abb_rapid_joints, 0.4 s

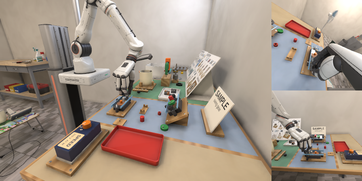R joints 3 23 121 -63 65 119, 490 -159 70, 1 -1 -100, -29 -96 1, 14, tips 20 46 177, 34 81 178, 9 82 178, -14 58 85, -30 57 77. Torso joints 559. Base. Camera 775 -805 340, -31 89 -34, 95 32 -3
MoveAbsJ [3.1,23.1,121.0,-63.2,65.5,119.3], vmax, fine, tool0;
g_MoveTo 14.1;
Set_thumb [20.5,46.4,176.7];
Set_index [33.8,81.2,178.1];
Set_middle [8.6,82.4,177.9];
Set_ring [-13.8,57.5,85.4];
Set_little [-29.8,57.0,76.9];
Set_torso [559.0];
Set_base [0.0,0.0,0.0];

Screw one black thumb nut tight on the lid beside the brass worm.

MoveAbsJ [9.0,35.4,100.0,-47.2,93.2,129.5], vmax, fine, tool0;
g_MoveTo 0.4;
Set_thumb [22.6,60.8,171.8];
Set_index [32.5,74.1,175.0];
Set_middle [8.6,75.9,174.7];
Set_ring [-14.7,58.8,80.1];
Set_little [-30.3,58.6,72.8];
Set_base [0.1,0.0,0.0];
